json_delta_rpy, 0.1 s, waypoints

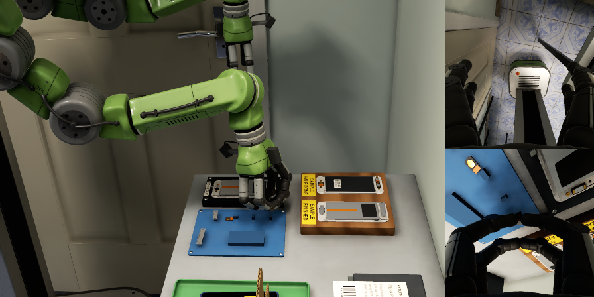R 540 -265 36, 19 -16 -97, 68 74 1, 2, tips 18 -9 131, 18 9 131, -18 7 130, -18 -6 130. L 528 115 168, 0 0 -100, 0 -100 0, 126, tips 18 74 147, 18 -74 147, -18 -74 147, -18 74 147. Camera 406 -1282 780, 4 86 -51, 99 -9 -8

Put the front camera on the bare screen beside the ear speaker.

{"right": {"position": {"x": 12.3, "y": 31.7, "z": 0.3}, "rotation": {"roll": 1.8, "pitch": -1.4, "yaw": 31.7}, "grip": 0.00, "thumb": {"thumb_x": 0.0, "thumb_y": 2.3, "thumb_z": -2.1}, "index": {"index_x": 0.0, "index_y": -3.9, "index_z": -2.2}, "middle": {"middle_x": 0.0, "middle_y": -2.2, "middle_z": -1.1}, "ring": {"ring_x": 0.0, "ring_y": 2.3, "ring_z": -1.2}}, "left": {"position": {"x": 0.1, "y": 0.0, "z": -0.1}, "rotation": {"roll": 0.0, "pitch": -0.1, "yaw": 0.0}}}
